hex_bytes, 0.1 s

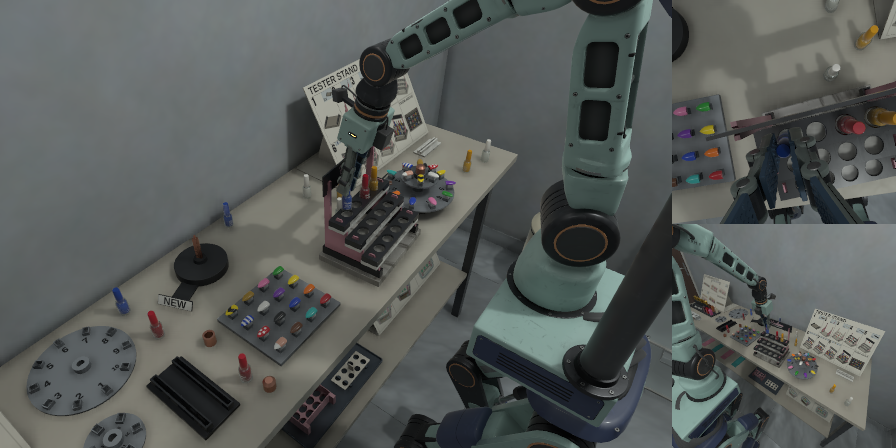R 23 590 820, -21 97 12, 55 2 84, 13. Base. Camera 796, 0 65 76, 100 0 0

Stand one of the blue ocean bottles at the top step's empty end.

7F17FF830800800800F14800800800
